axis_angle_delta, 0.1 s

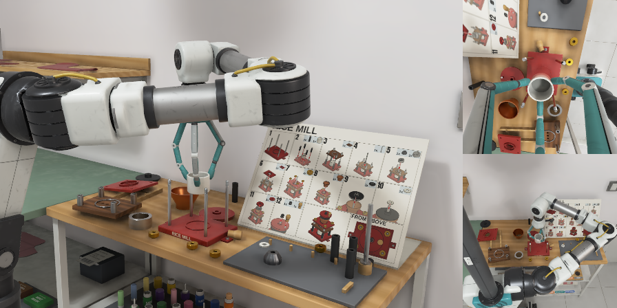R 426 -233 143, 7 -2 -100, -87 48 -7, 49, tips 0 -30 199, 28 17 200, -26 16 200. Base. Camera -531 -906 471, 83 50 -22, 52 -85 2

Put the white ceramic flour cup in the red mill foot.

position: -0.1 0.0 -6.0; rotation: -0.09 1.00 0.03 0.2; gripper: 3.5; thumb: 0.0 1.3 -0.3; index: -1.9 -1.1 -0.5; middle: 1.7 -1.0 -0.5
base: 0.0 0.0 0.0
